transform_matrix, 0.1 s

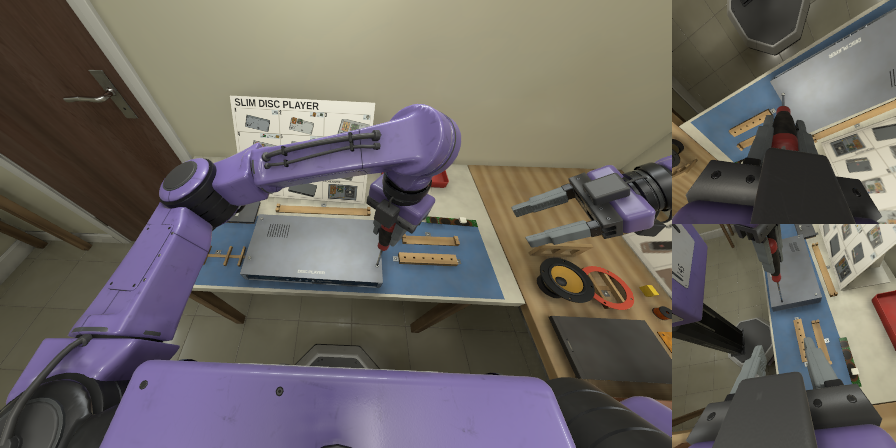R 361 -333 259, 2 70 -71, 100 -3 0, 55. L 368 -93 206, 1 0 -100, 65 76 1, 30. Base. Head 2 55. Camera 122 2 588, 57 2 -82, 4 -100 0
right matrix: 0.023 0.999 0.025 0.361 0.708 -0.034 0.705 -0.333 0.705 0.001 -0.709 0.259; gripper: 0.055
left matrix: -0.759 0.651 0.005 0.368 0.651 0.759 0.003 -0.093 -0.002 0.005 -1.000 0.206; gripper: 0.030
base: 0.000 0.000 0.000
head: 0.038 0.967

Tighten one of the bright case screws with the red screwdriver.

right matrix: 0.023 0.999 0.025 0.361 0.708 -0.034 0.705 -0.332 0.705 0.001 -0.709 0.259
left matrix: -0.731 0.683 0.004 0.368 0.683 0.731 -0.006 -0.093 -0.007 -0.002 -1.000 0.205; gripper: 0.021
